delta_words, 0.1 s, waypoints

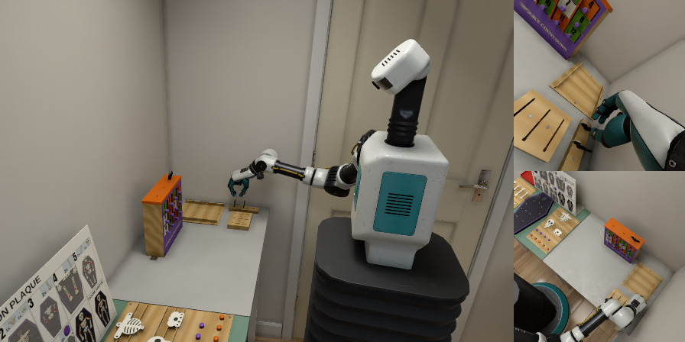R -45 734 1479, -9 98 17, -99 -11 10, 14, tips 15 33 125, 23 61 125, 6 61 125, -10 40 66, -21 39 60. Base. Camera 831, 2 39 92, 100 -5 0

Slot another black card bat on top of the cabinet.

R right 25 down 24 away 17 tipaway 1 open 1i500500499m501500500r500500499l499500499 B500500500
